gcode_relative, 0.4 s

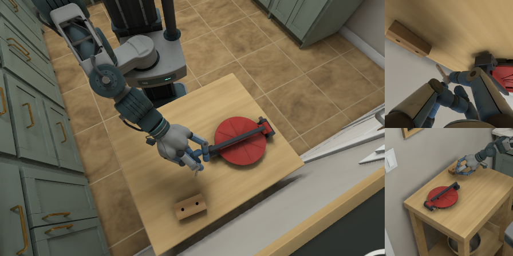R 628 133 99, 55 50 -67, -39 86 32, 0, tips 0 28 121, 14 0 157, 0 28 158, -15 0 157. Camera 733 103 662, -37 6 -93, 22 98 -2

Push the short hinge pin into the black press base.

G91 G1 X-46.8 Y14.1 Z-3.5 A-18.2 B-8.0 C19.0 S0.0
